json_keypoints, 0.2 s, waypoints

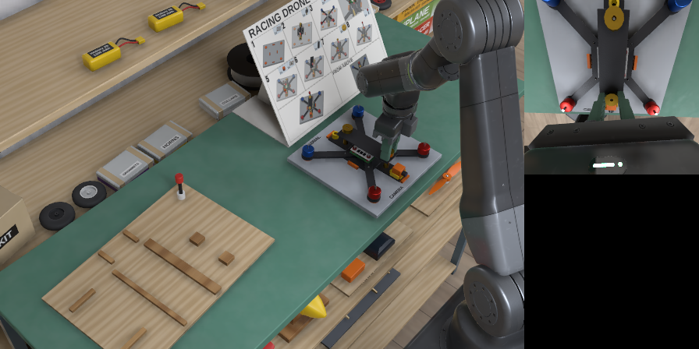R 477 -257 930, 0 0 -100, 15 -99 0, 22. Base. Camera -73 733 2004, 47 -50 -73, -72 -70 1
{"arm": {"points": [476.3, -257.0, 1049.7, 473.5, -236.3, 929.7, 479.8, -277.9, 929.8]}, "base": [0.0, 0.0, 0.000]}

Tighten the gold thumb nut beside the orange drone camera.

{"arm": {"points": [476.5, -256.9, 1049.7, 479.9, -247.6, 929.7, 473.4, -266.6, 929.7]}, "base": [0.1, 0.2, 0.000]}
